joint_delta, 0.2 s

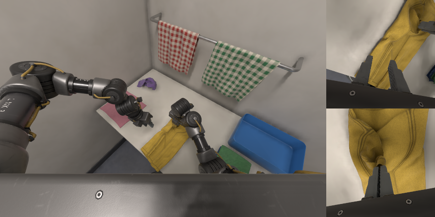R joints 13 -6 -20 97 -18 -107 -102, 472 -92 72, 10 -3 -99, -64 -77 -4, 2. L joints 80 27 -108 114 -51 -17 -28, 424 81 146, 3 -35 -94, -31 -89 32, 32. Torso joints 855. Base. Head 0 56. Camera 121 0 759, 56 0 -83, 0 -100 0

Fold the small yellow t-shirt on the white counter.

R486510502493497513499501 B500500500
